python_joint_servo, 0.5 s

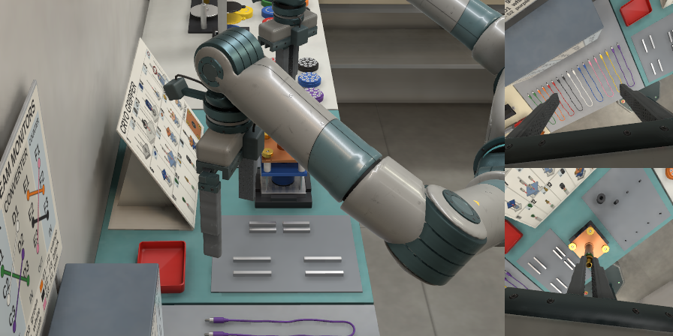R joints 111 25 -89 98 -70 97 103, 570 -80 1060, 0 0 -100, -48 -88 0, 12. L joints 162 64 -134 87 -65 116 -163, 452 560 1212, 0 0 -100, 0 -100 0, 128. Torso joints 609. Base. Camera 105 1450 1979, 27 -77 -58, -94 -34 1
right.servo_j([1.934, 0.445, -1.550, 1.709, -1.219, 1.692, 1.791])
right.gripper.move(0.012)
left.servo_j([2.834, 1.124, -2.335, 1.513, -1.127, 2.019, -2.848])
left.gripper.move(0.128)
torso.move(0.609)
base.move(0.000, 0.000, 0.000)

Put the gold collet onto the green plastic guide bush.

right.servo_j([1.922, 0.449, -1.555, 1.722, -1.230, 1.681, 1.797])
right.gripper.move(0.000)
